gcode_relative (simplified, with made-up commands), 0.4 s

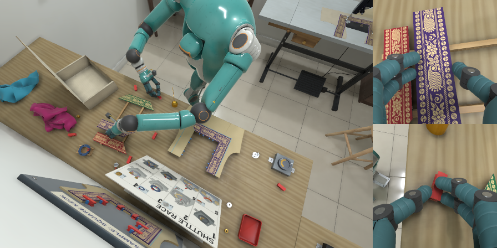R 383 15 24, -13 66 -74, 81 50 31, 6, tips 0 -12 145, 12 9 146, -12 13 147. L 677 108 59, 38 -53 -76, -89 -44 -13, 41, tips 0 30 146, 12 -26 146, -12 -30 147. Base. Camera 549 592 858, -22 -35 -91, -84 54 0

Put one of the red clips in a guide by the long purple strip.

T1 G91 G1 X-0.1 Y0.8 Z22.6 A0.0 B0.0 C0.0 S0.0
T2 G91 G1 X0.0 Y0.0 Z0.0 A0.0 B0.0 C0.0 S26.4
